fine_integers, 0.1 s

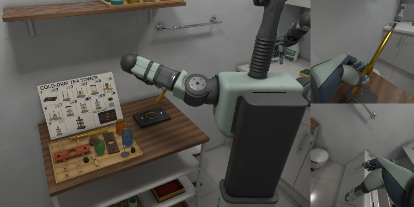R 418 -237 428, 0 0 -100, 100 0 0, 81, tips 13 -10 103, 18 89 104, 3 90 105, -11 90 102. L 533 316 189, -11 -68 -73, -99 2 13, 14, tips 12 -27 104, 19 -53 106, 5 -55 105, -9 -37 47. Base. Camera -768 359 879, 85 1 -52, 1 -100 0
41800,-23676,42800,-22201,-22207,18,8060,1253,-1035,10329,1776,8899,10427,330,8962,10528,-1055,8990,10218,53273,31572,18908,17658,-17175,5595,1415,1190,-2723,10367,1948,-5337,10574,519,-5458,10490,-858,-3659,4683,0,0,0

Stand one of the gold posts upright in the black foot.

41798,-23658,42810,-22208,-22210,6,8060,1251,-1032,10330,1776,8896,10428,329,8961,10529,-1056,8988,10219,53140,32302,18898,15221,-16132,7904,47,1395,-4314,9826,1834,-4437,10312,461,-4695,10128,-857,-3667,4686,-2,2,2
